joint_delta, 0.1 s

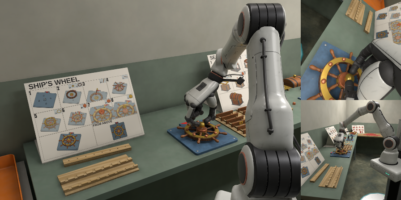R joints 69 29 93 4 88 -152, 330 -447 53, -6 -7 -100, 71 70 -9, 8, tips 24 45 155, 25 85 157, 9 64 89, -14 61 80, -31 59 72. Torso joints 508. Base. Camera 81 583 603, 39 -84 -38, -91 -42 -1

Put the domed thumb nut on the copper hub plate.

R501501504507496495492t500508497i501493497m500500500r500500500l501500501 B500500500
